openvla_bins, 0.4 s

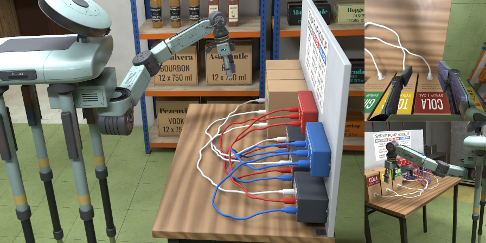R 215 -220 2087, 26 89 38, 13 -42 90, 60. Base. Camera 889, -5 -90 -42

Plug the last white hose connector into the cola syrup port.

done
